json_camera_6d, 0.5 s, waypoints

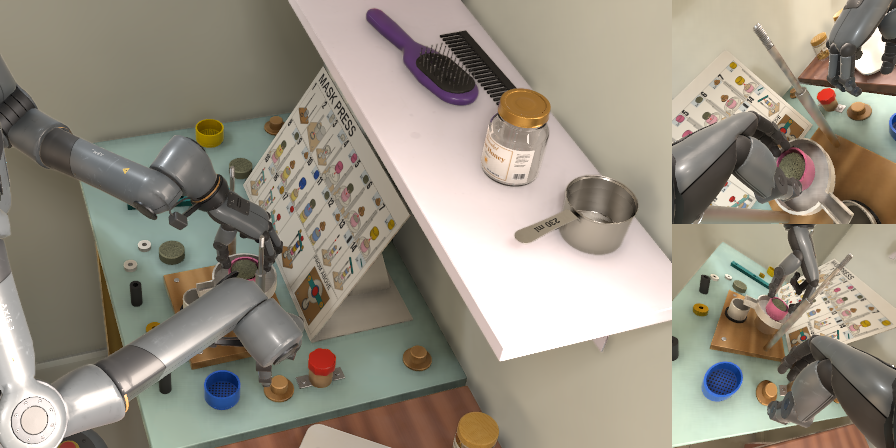R -102 218 1609, -8 72 69, 18 -67 72, 41, tips 17 17 124, 26 76 125, 6 75 125, -13 40 67. L -151 64 1732, -7 73 68, -100 -6 -4, 44, tips 17 -15 124, 26 -75 125, 6 -74 124, -13 -41 60. Base. Camera 1350, 8 -73 -68
{"right": {"position": [-0.102, 0.218, 1.609], "rotation": [-0.981, -0.179, 0.080, 0.181, -0.666, 0.724], "gripper": 0.041, "thumb": [0.017, 0.017, 0.124], "index": [0.026, 0.076, 0.125], "middle": [0.006, 0.075, 0.125], "ring": [-0.013, 0.040, 0.067]}, "left": {"position": [-0.151, 0.064, 1.732], "rotation": [-0.015, 0.681, -0.732, -0.997, -0.063, -0.039], "gripper": 0.044, "thumb": [0.017, -0.015, 0.124], "index": [0.026, -0.075, 0.125], "middle": [0.006, -0.074, 0.124], "ring": [-0.013, -0.041, 0.060]}, "base": [0.000, 0.000, 0.000]}

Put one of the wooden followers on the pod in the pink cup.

{"right": {"position": [-0.093, 0.223, 1.636], "rotation": [-0.978, 0.078, -0.194, -0.194, -0.684, 0.703], "gripper": 0.037, "thumb": [0.017, 0.020, 0.124], "index": [0.026, 0.073, 0.125], "middle": [0.006, 0.074, 0.125], "ring": [-0.013, 0.041, 0.066]}, "left": {"position": [-0.146, 0.018, 1.691], "rotation": [-0.015, 0.680, -0.733, -0.997, -0.065, -0.040], "gripper": 0.055, "thumb": [0.017, -0.011, 0.124], "index": [0.027, -0.082, 0.125], "middle": [0.006, -0.082, 0.124], "ring": [-0.013, -0.040, 0.066]}, "base": [0.000, 0.000, 0.000]}
